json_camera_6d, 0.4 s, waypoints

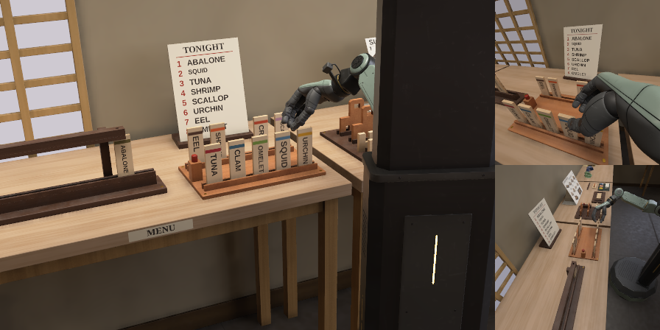R 125 -121 1856, -57 81 12, -37 -38 84, 26, tips 20 34 149, 27 78 150, 5 79 150, -16 80 145. Camera 757, -4 -92 -38
{"arm": {"position": [0.125, -0.121, 1.856], "rotation": [-0.733, -0.437, -0.522, -0.374, -0.382, 0.845], "gripper": 0.026, "thumb": [0.020, 0.034, 0.149], "index": [0.027, 0.078, 0.150], "middle": [0.005, 0.079, 0.150], "ring": [-0.016, 0.080, 0.145]}}

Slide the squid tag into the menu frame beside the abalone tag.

{"arm": {"position": [0.109, -0.076, 1.869], "rotation": [-0.741, -0.433, -0.513, -0.366, -0.380, 0.849], "gripper": 0.011, "thumb": [0.019, 0.040, 0.149], "index": [0.027, 0.069, 0.150], "middle": [0.005, 0.071, 0.150], "ring": [-0.016, 0.074, 0.145]}}
